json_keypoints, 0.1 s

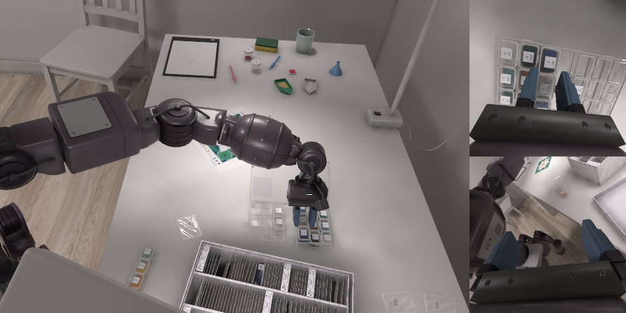R 614 -87 301, -30 90 -32, 90 17 -39, 94. L 663 756 55, 29 -30 -91, -71 -70 0, 29. Camera 979 143 929, -49 51 -70, 69 72 5
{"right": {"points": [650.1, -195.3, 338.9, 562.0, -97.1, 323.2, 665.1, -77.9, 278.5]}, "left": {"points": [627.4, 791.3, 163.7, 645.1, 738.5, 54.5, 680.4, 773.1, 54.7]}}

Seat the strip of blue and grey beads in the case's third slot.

{"right": {"points": [650.1, -195.1, 338.8, 562.0, -97.0, 323.2, 665.1, -77.8, 278.5]}, "left": {"points": [627.5, 791.2, 157.7, 655.7, 748.8, 48.6, 670.0, 762.8, 48.7]}}
